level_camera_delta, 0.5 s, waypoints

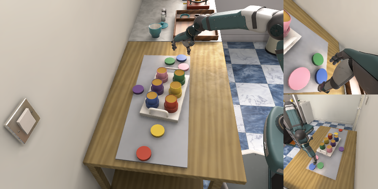R 163 708 1012, 12 98 15, -79 0 61, 78, tips 15 1 125, 21 93 126, 4 93 126. Base. Camera 806, -7 72 69, 100 10 0

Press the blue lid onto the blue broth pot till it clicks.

R507548533509491494499t500500500i500500500m500501500 B500500500
